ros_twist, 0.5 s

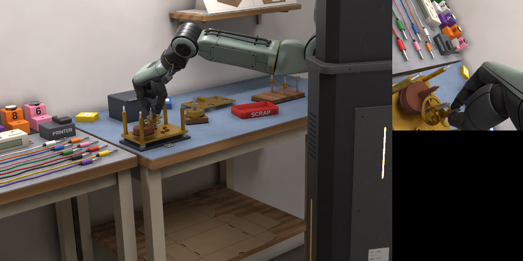R 370 420 90, 35 -10 -93, 60 79 14, 0, tips 19 45 148, 23 66 149, 8 53 85, -14 48 75. Base. Camera -1269 537 510, 95 -14 -29, -15 -99 -4

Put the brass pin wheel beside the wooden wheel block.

twist: {linear: {x: 0.000, y: 0.000, z: 0.021}, angular: {x: 0.00, y: 0.00, z: 0.00}}
gripper: {position: 0.000}
thumb: {thumb_x: 0.000, thumb_y: 0.000, thumb_z: 0.000}
index: {index_x: 0.000, index_y: 0.000, index_z: 0.000}
middle: {middle_x: 0.000, middle_y: 0.000, middle_z: -0.013}
ring: {ring_x: 0.000, ring_y: 0.003, ring_z: -0.009}
cmd_vel: {linear: {x: 0.000, y: 0.000}, angular: {z: 0.000}}
